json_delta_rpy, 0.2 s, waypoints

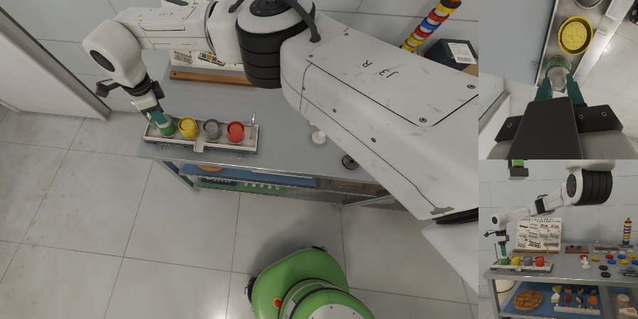R 905 269 107, 0 0 -100, -100 1 0, 33. Base. Head -24 69. Camera 493 172 582, 33 -15 -93, -41 -91 0

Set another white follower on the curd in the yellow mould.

{"arm": {"position": {"x": 0.0, "y": 0.0, "z": 10.0}, "rotation": {"roll": 0.2, "pitch": 0.1, "yaw": 0.8}}, "base": {"forward": 0.0, "left": -0.1, "turn_left": 0.0}}
